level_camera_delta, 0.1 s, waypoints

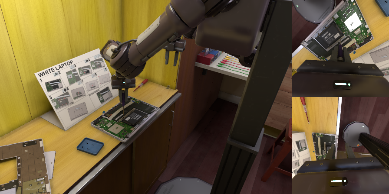R 149 454 1049, 0 100 1, 92 0 -38, 32. L -81 614 939, 0 100 0, -97 0 -24, 15. Base. Camera 1501, 3 54 84, 100 -5 0

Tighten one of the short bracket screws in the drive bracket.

R499500500 L500500500500501500485 B500500500
